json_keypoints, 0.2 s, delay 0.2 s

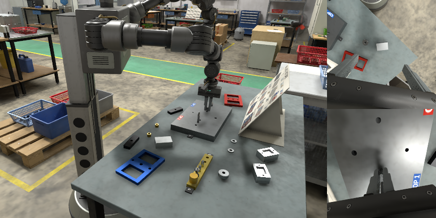R 558 -99 900, 0 0 -100, -95 31 0, 9. L 585 271 1125, 0 0 -100, 0 100 0, 110. Base. Camera 309 -1200 1422, 2 90 -44, 100 0 3
{"right": {"points": [557.8, -99.4, 1020.1, 571.1, -103.9, 900.1, 544.0, -95.0, 900.2]}, "left": {"points": [585.0, 271.3, 1244.7, 584.9, 336.3, 1124.7, 584.9, 206.3, 1124.7]}, "base": [0.0, 0.0, 0.000]}

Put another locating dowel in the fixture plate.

{"right": {"points": [557.9, -99.6, 1015.1, 567.3, -102.5, 895.1, 548.3, -96.3, 895.1]}, "left": {"points": [585.3, 271.1, 1244.6, 585.2, 336.1, 1124.6, 585.2, 206.1, 1124.6]}, "base": [0.1, 0.0, 0.000]}
